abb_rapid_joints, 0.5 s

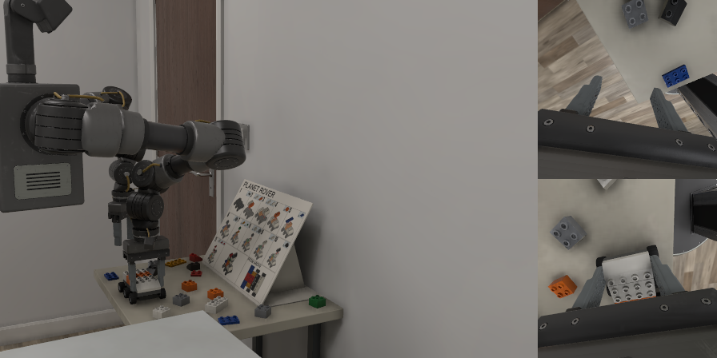R joints 84 3 -121 125 -67 -22 123, 312 -85 48, 0 0 -100, -100 8 0, 63. L joints 96 28 -126 130 -60 -17 -42, 367 220 92, 0 0 -100, -74 -67 0, 71. Torso joints 794. Base. Camera -253 -1456 571, 56 81 -16, 82 -57 1
T_ROB_R: MoveAbsJ [83.8,3.3,-120.6,124.6,-67.4,-22.1,122.9], vmax, fine, tool0;
T_ROB_R: g_MoveTo 63.1;
T_ROB_L: MoveAbsJ [95.5,28.1,-126.3,130.2,-60.1,-16.8,-42.2], vmax, fine, tool0;
T_ROB_L: g_MoveTo 70.8;
Set_torso [794.0];
Set_base [0.0,0.0,0.0];

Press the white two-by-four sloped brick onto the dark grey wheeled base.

T_ROB_R: MoveAbsJ [84.0,3.4,-120.5,125.3,-67.6,-22.3,123.5], vmax, fine, tool0;
T_ROB_R: g_MoveTo 77.8;
T_ROB_L: MoveAbsJ [95.8,28.2,-126.3,130.5,-60.1,-16.8,-42.0], vmax, fine, tool0;
Set_torso [792.8];
Set_base [0.1,0.0,0.0];
